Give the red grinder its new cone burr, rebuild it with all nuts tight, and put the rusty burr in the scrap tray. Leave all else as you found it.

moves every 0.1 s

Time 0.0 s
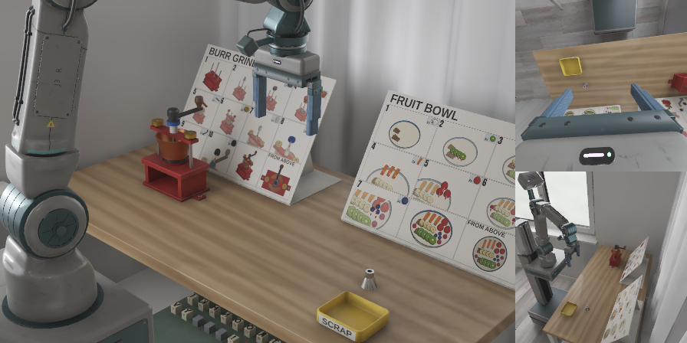C524 R513630589500600500429500570110e433558556

R500500500500500500460
R497501505500503500460
R492502513500507500460
R485504526500513500460
R478507539500519500500
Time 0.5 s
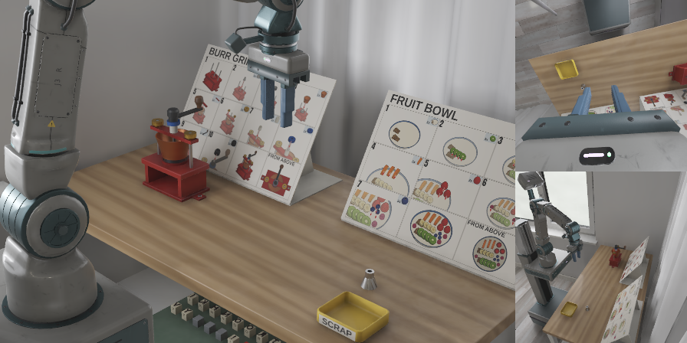C524 R508631597500600500440500580036e432557556

R473508547500523500500
R470509550500526500500
R469509552501527500500
R470509553501527500500
R470509552501527500500
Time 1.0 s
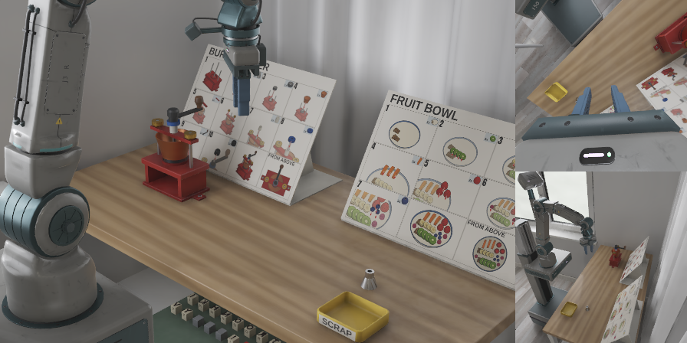C524 R492636624500600500484500599036e431558562

R470510552500527501500
R470509552500526501500
R470509552501526500500
R469509552501527500500
R469509552501527500500
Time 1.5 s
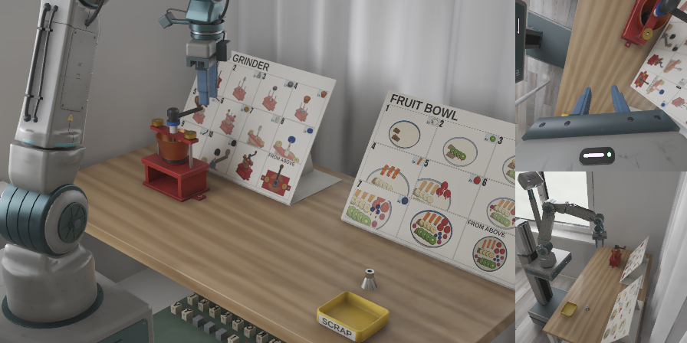C524 R474641652500600500534500594036e433562576

R471510552501527500500
R470509552501527500500
R470509552500527500500
R470509552500527500500
R471509550501526500500
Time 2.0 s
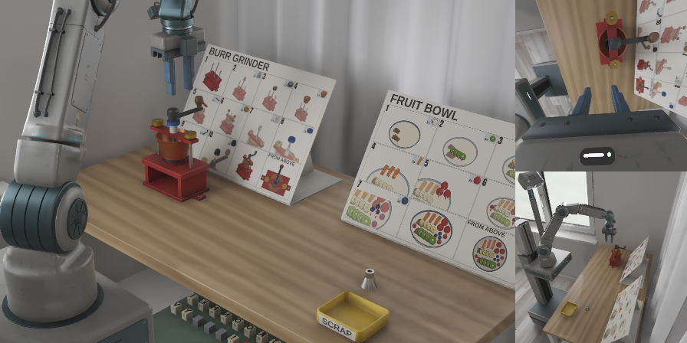C524 R458646681500600499575500566036e431571596

R473508546501524500500
R478507537501519500500
R484505526500513500500
R491502515501508500500
R496501509501505500500
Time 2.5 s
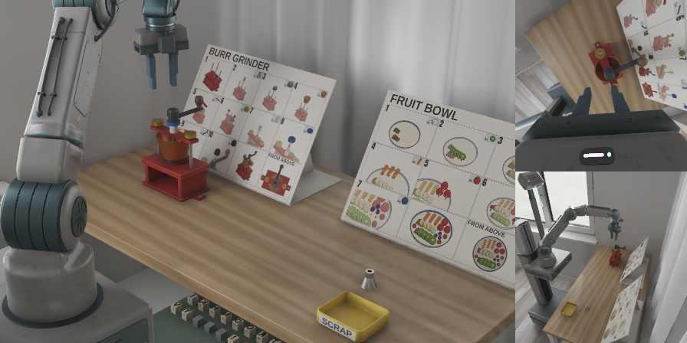C524 R448649696500600500590500543036e428581610

R498501504
hold
hold
hold
hold
R504507502
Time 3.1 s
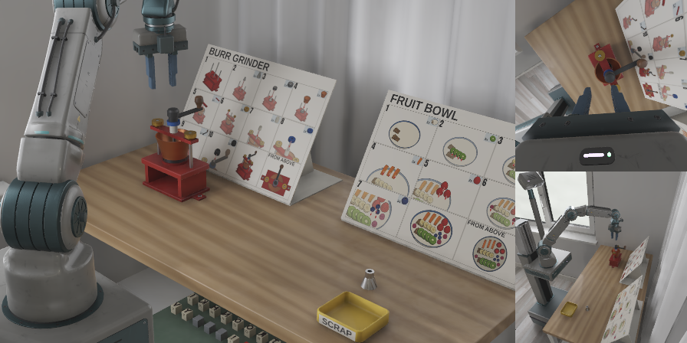C524 R448649697500600500591500542036e427581611

R508515504
R510521506500501500500
R509523506
R507523504
R505523502
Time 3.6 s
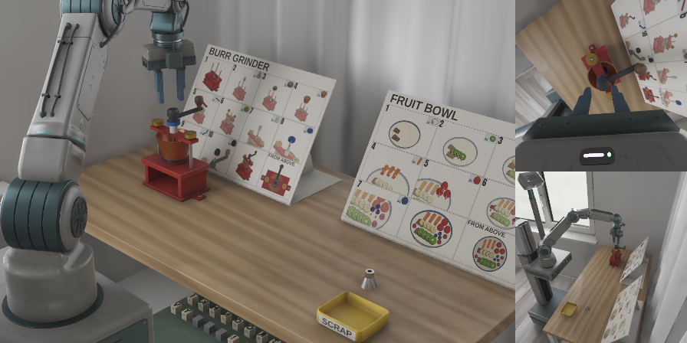C524 R452660699500600500591500541036e430586615

R503520501
R501515500
R500508499
hold
R500500500
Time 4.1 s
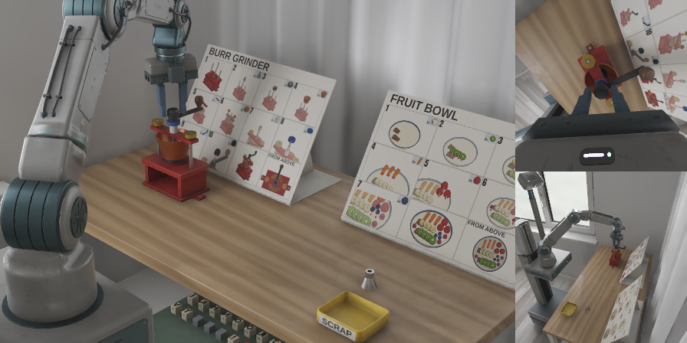C524 R453666699500600500591500541036e430587617

R500500500
R500500500500500500463
hold
hold
hold
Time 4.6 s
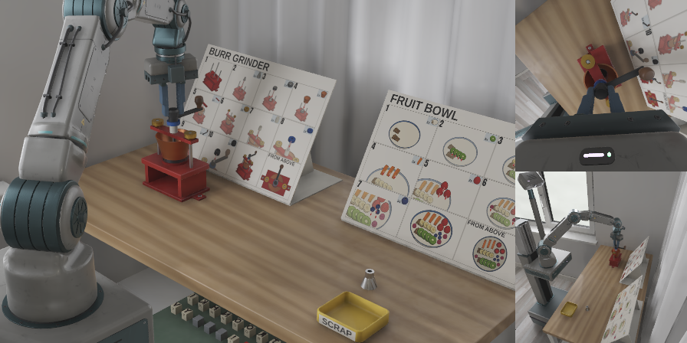C524 R453666699500600500591500541025e430587617

R500500500500496500500
R500500500500476500500
R500500500499454500500
R500500500499443500500
R500500500500441500500
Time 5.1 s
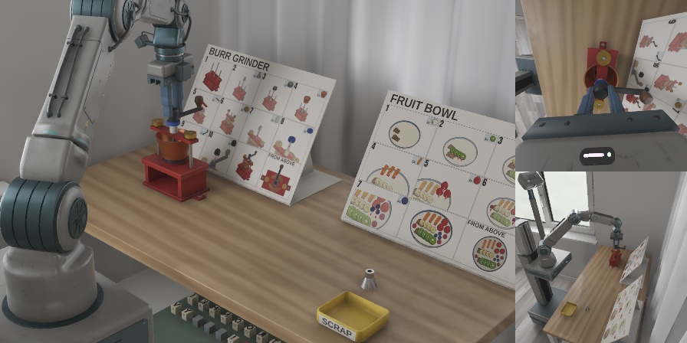C524 R453666699500600500545500590024e433587616

R500500500500441501500
R500500500500442500500
R500500500500442500500
R500500500500441500500
R500500500500441500500
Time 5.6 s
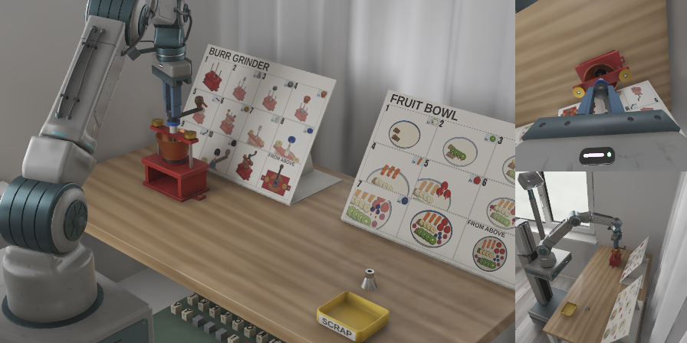C524 R453666699500600500440500580024e440588614

R500500500500442500500
R500500500500442500500
R500500500500441500500
R500500500500441500500e516506498
R500500500500442500500
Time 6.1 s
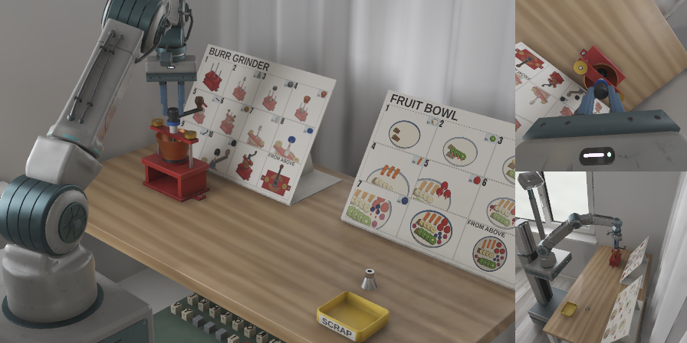C524 R453666699499600500402499483024e447590613

R500500500500442499500
R500500500500441499500
R500500500500441500500
R500501500500442500500
R500501500500442500500
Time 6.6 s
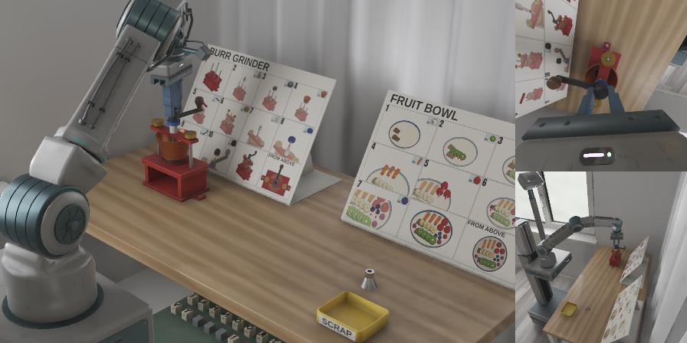C524 R453666699500600499471499404024e454593613

R500501500500441500500
R499501500500441500500
R499501500500446500500e514509499
R499501500500466500500
hold
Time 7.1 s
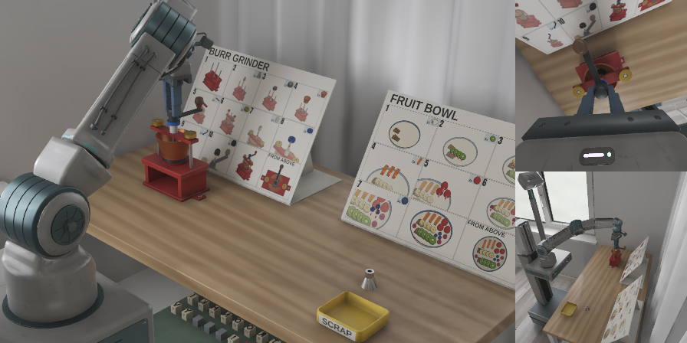C524 R453666699500600500553499415024e460597612

R500501500500498501500
hold
hold
R500501500500500500512
hold
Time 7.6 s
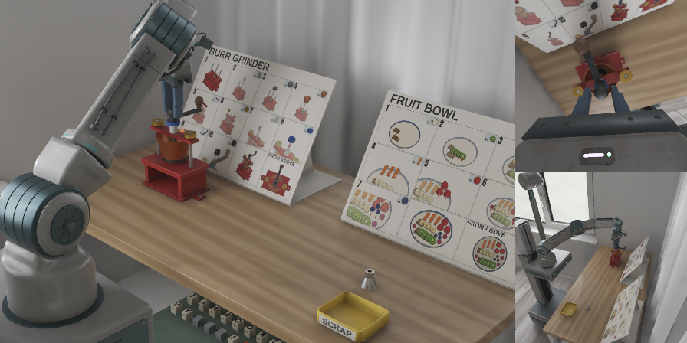C524 R453666700500600499554499416036e460597613

hold
hold
R500499499501505500500
R500500500501524500500
R500500500500545500500
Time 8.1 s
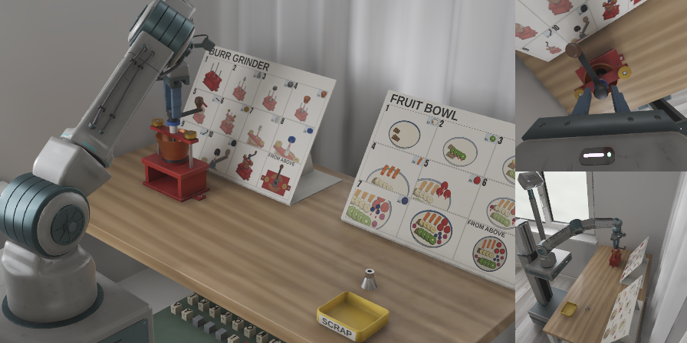C524 R453666699500600500531500405036e459596612

R499500500500555500500
R499499500500557500500
R500499499500557500500
R500499500500556500500
R500500500500556500500
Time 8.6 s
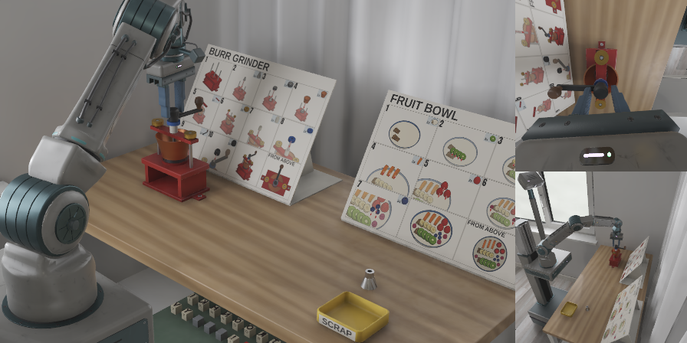C524 R453666699500600500432500427036e452592613

R500500500500557500500
R500500500500557501500
R500500500500557500500
R501499500500557500500
R500499500500556500500e491497501
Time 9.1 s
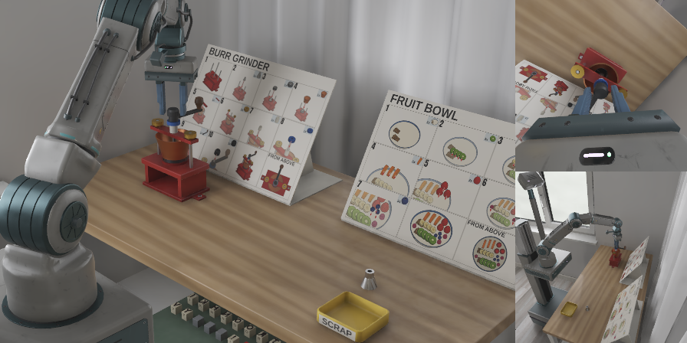C524 R453666700500600500403500525036e445589614

R500500499500556500500
R500500500500557500500
R499500500500557500500
R500499500500557500500
R500499500500557500500
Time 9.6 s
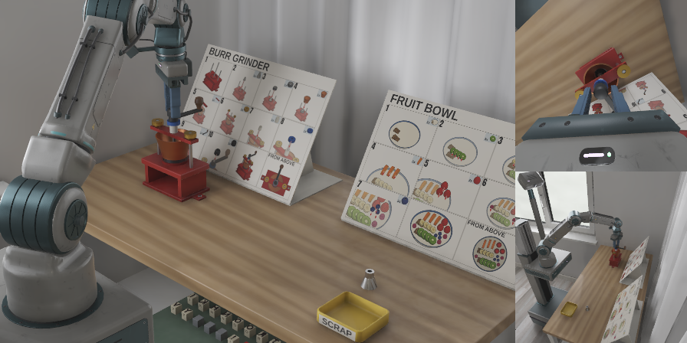C524 R453666699500600500475500597036e439588615

R500500500500556500500
R500500500500556500500
R501500500500557500500
R500500500500557500500
R500500500500553500500
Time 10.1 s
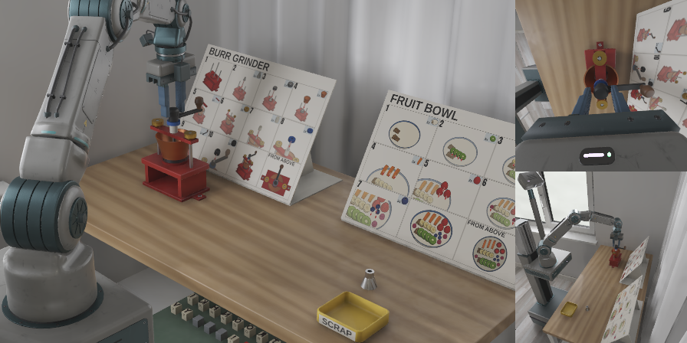C524 R453666700500600499573501569036e432588617

R500500499500533500500
hold
hold
R500500500500500500500
hold
hold
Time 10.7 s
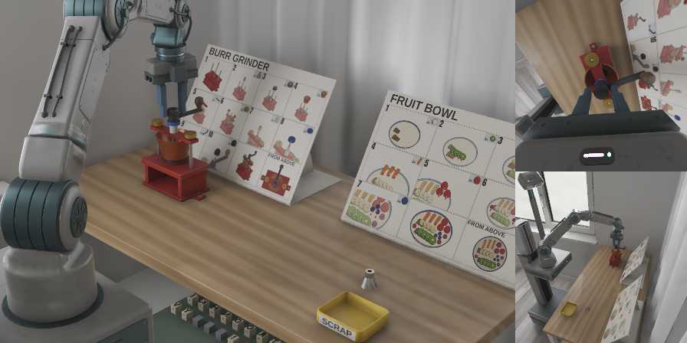C524 R453666699500600499585501553036e430588617

R500499500500500500482
hold
hold
hold
R500500500500496500491
R500500500500475500500
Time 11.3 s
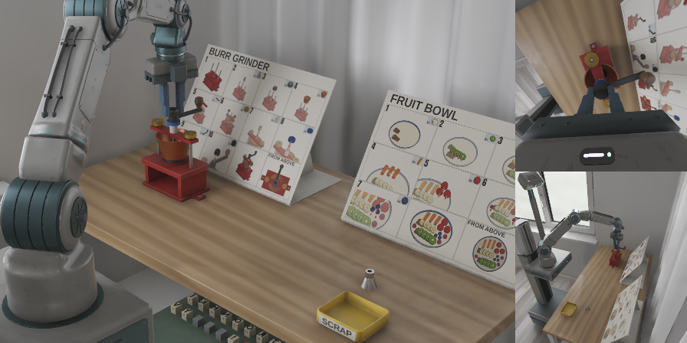C524 R453666699500600499584501555025e430588617

R500500500500453500500
R500500500500443500500e515499495
R500500500500442500500
R500500500501442500500
R500500500501442500500
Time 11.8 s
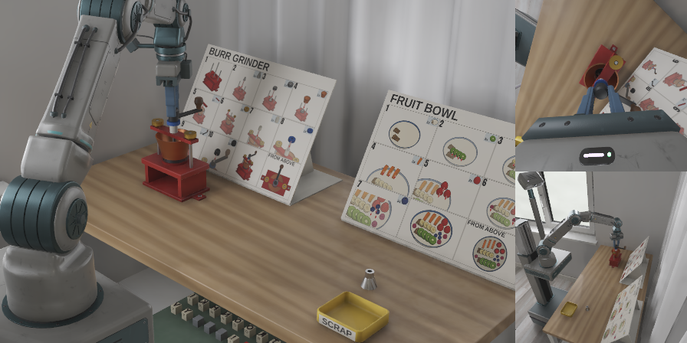C524 R453666699500600499499501600025e437588615

R500500500500442500500
R500500500500441500500
R500500500500441500500
R500500501500442500500
R500500501500442500500
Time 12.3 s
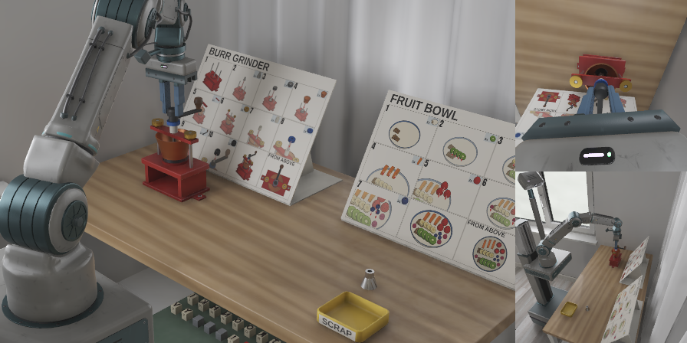C524 R453666699500600500410500544025e443588614

R500500501500441500500
R500500501500441500500
R500500501500442500500e515507498
R500500501500442500500
R500500501500441500500
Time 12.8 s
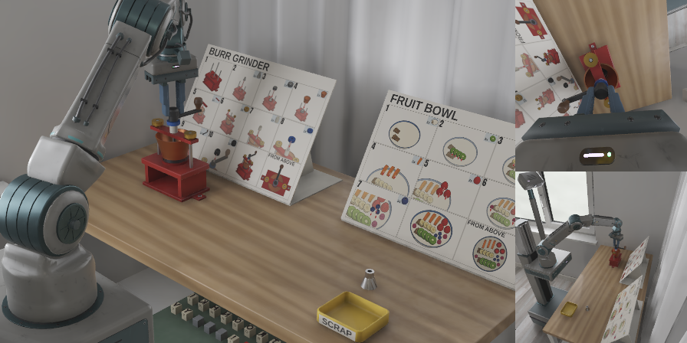C524 R453666699500600500420500440025e451591613

R500500501500441500500
R499500501500442500500
R499500501500442500500
R499500500500441500500
R499500500500441500500
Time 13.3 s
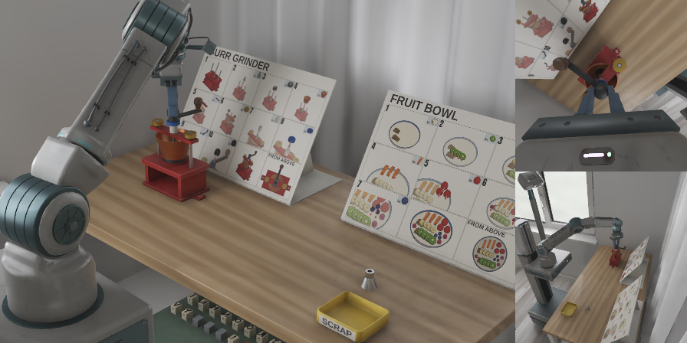C524 R453666699500600500518500402025e457594612

R500500500500445500500e513510500
R500500500500466500500
R500500500500488500500
hold
hold
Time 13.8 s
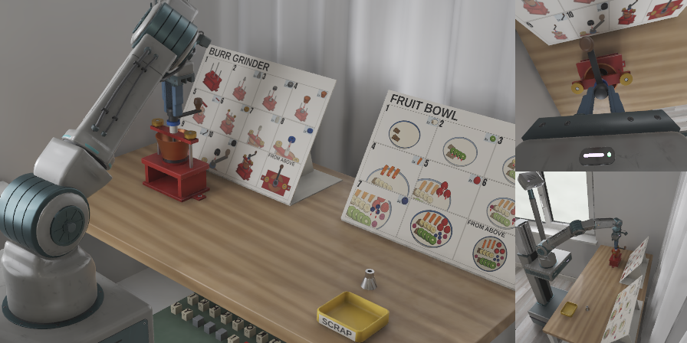C524 R453666700500600500565500424025e460597612

R499500500500500500512
hold
hold
hold
R501500500500504500500
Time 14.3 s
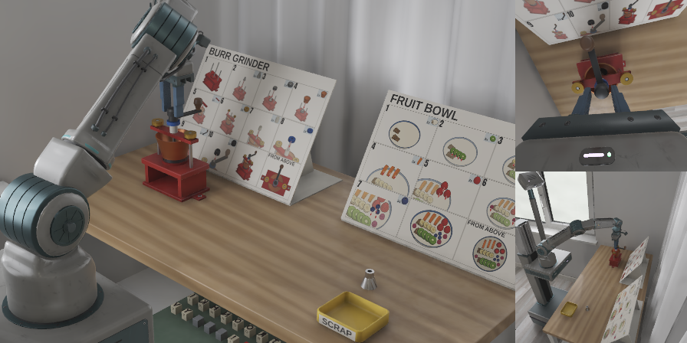C524 R453666700500600500564500424037e460597612

R501500500500524500500
R500500500500545500500
R499500500500555500500
R500500500500557500500
R501500500500557500500
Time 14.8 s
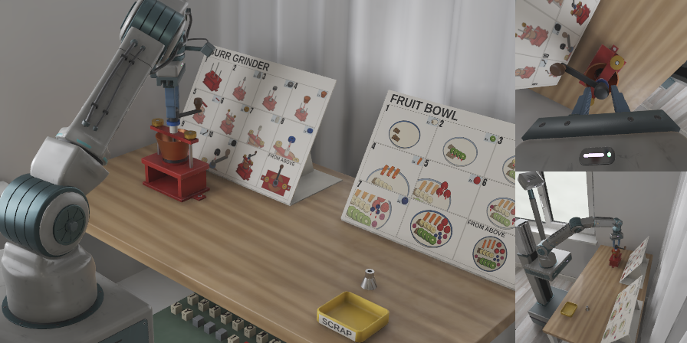C524 R453666700500600500482500402037e455594613

R500499500500557500500
R500499499500557500500
R500499499500557500500
R500499500500556500500e492496501
R500500500500556500500
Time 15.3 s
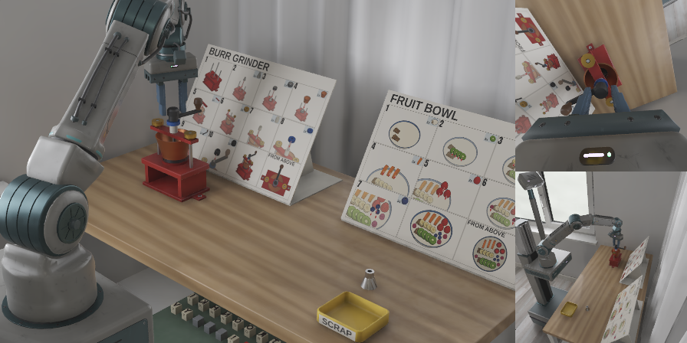C524 R453666700500600500405500468037e449591613

R500501500500557500500
R499500500501557500500
R500499500501557500500
R501499499500557501500
R500500500500556501500
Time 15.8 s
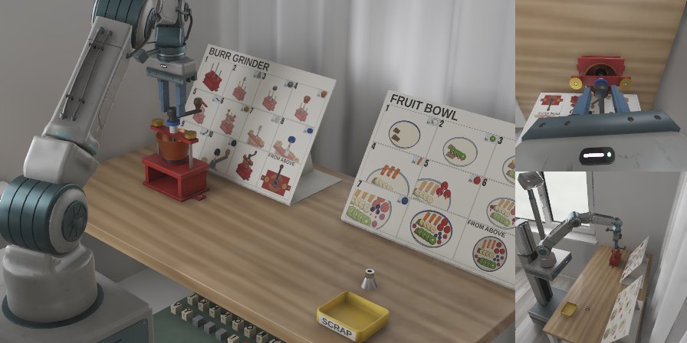C524 R453666699500600500427500568037e443588614

R500500500500556500500
R500500499500557500500
R500500500500557500500
R500500500500557500500
R499500500500557500500
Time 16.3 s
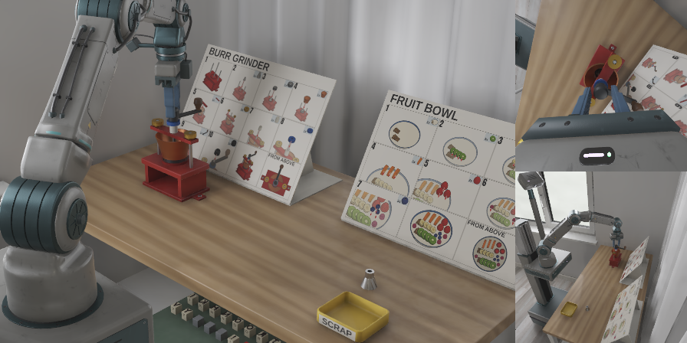C524 R453666699500600500525500597037e436588615

R500499500500556500500
R500499500500552500500
R500500500500533500500
R500500499500512500500
hold
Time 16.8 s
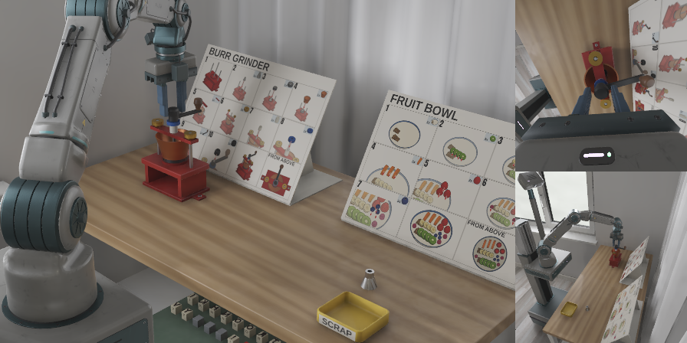C524 R453666699500600500577500564037e431588617

R500500500
R500500500500500500482
R500500500
hold
hold
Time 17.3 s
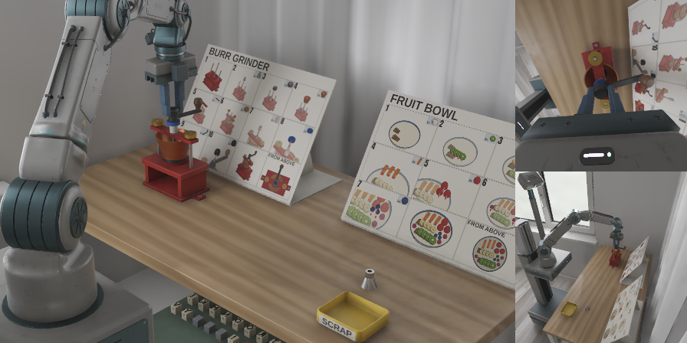C524 R453666699500600500577500564025e431588617

R500500500500495500500
R500500500500475500491
R500500500500454500500e513499496
R500500500500444500500
R500500500500442500500
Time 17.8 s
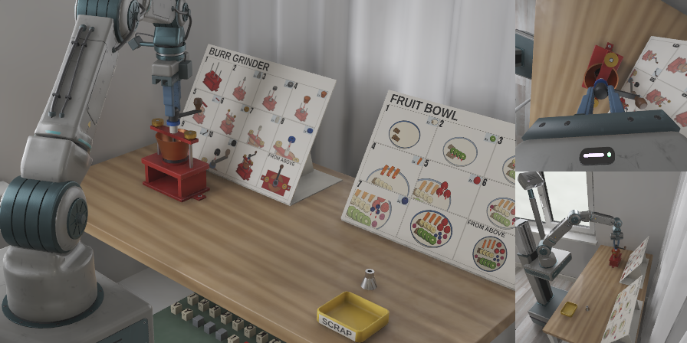C524 R453666699500600500518500598025e435587616

R500500500500441500500
R500500500500441500500
R500500500500442500500
R500500500500442500500
R500500500500441500500
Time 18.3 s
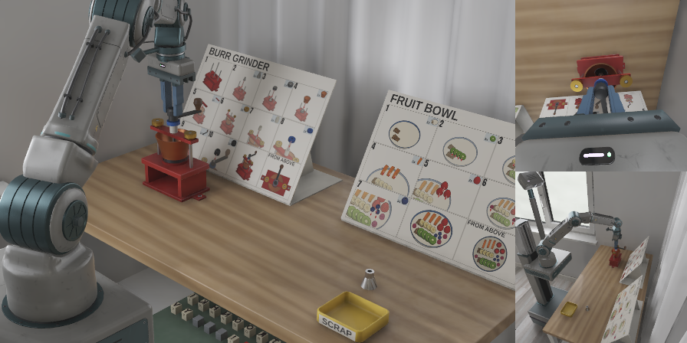C524 R453666699500600500420500561025e442588614

R500500501500441500500
R500500501500442500500
R500500501500442500500
R500500501500441500500e515506498
R500500501500441499500
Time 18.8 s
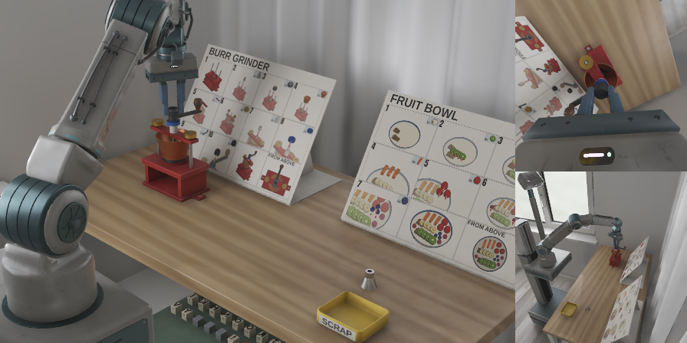C524 R453666699500600500410500456025e449590613

R500500501500441499500
R500500501500442500500
R499500501500442500500
R499501501500441500500
R499501501500441500500
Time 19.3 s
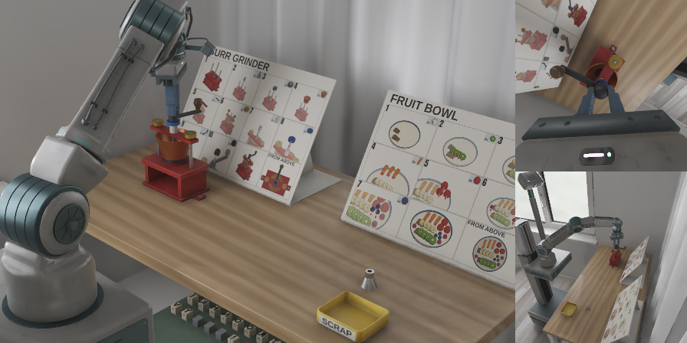C524 R453666699500600500499500400025e455593613

R499501500500442500500e514510499
R499501500500442500500
R499501500500445500500
R499501500500466500500
R499501500500488501500
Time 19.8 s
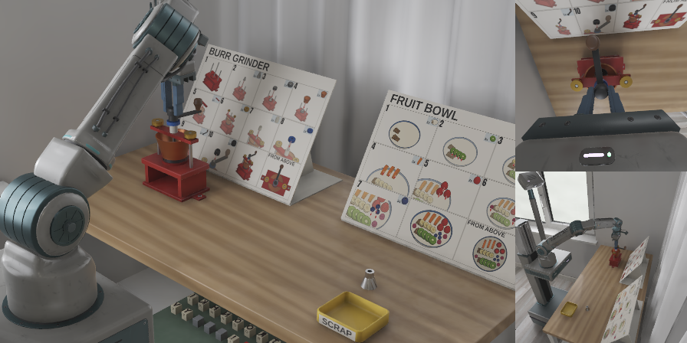C524 R453665700500600500574500433025e461597612

hold
hold
R499501500500500500512
hold
hold
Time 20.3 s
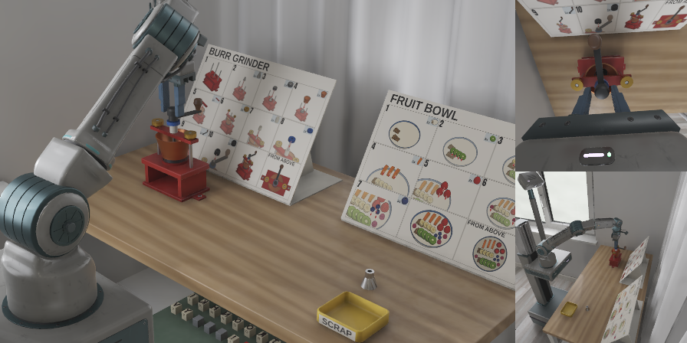C524 R453666700500600500575500434037e461597612

hold
R501500500500504500500
R501500500500524500500
R500499500500545500500
R500499500500555500500
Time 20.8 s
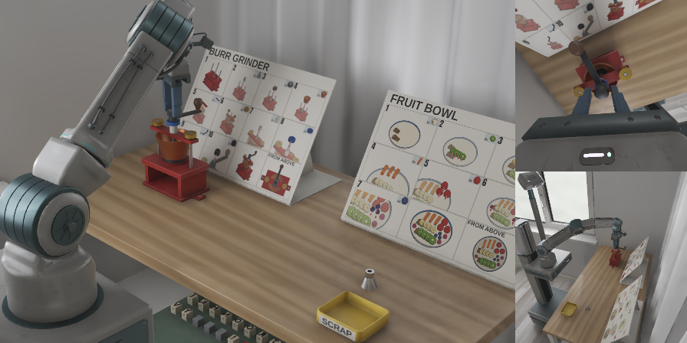C524 R453666700500600500538500408037e459596612

R500500500500557500500
R500499500500557500500
R500499499500557500500
R500499500501557500500e492494500
R500500500500557500500
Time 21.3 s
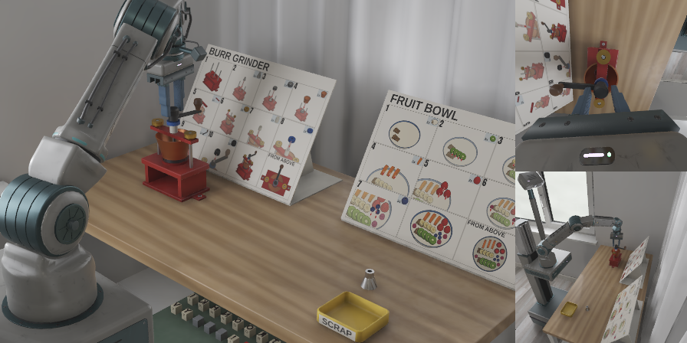C524 R453666700500600500437500423037e453592613

R501500499500556500500
R499500500500556500500
R500500500500557500500
R500500500500557500500
R500499500501557500500
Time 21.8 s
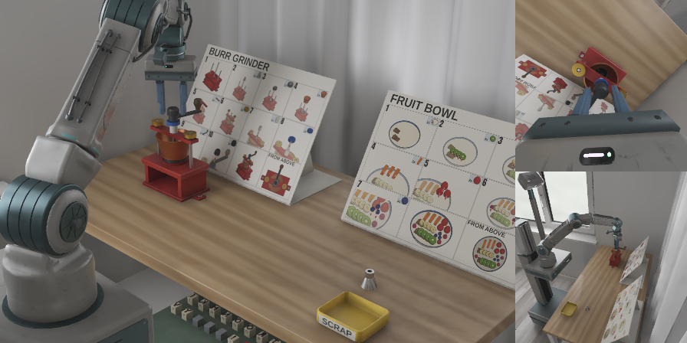C524 R453666700500600500402500518037e446590614

R500499499501557500500
R500500499500556501500
R500500500500556501500
R500500500500557500500
R500500500500557500500
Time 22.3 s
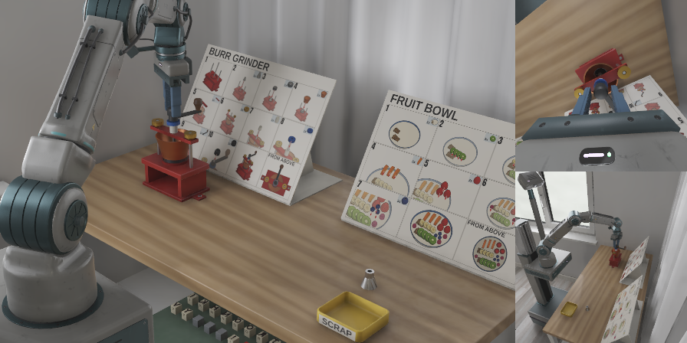C524 R453666699500600500469500595037e439588615

R500500500500557500500
R500500500500557500500
R500500499500556500500e492499502
R500500499500552500500
R501500500500533500500
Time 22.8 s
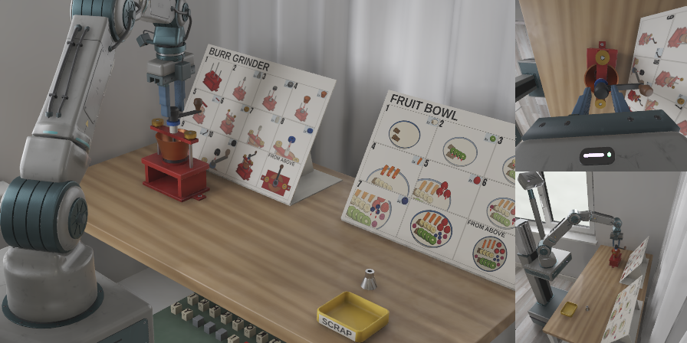C524 R453666699500600500563500577037e433587616

R500500500500512500500
R500500500
hold
R500500500500499500482
R500500500
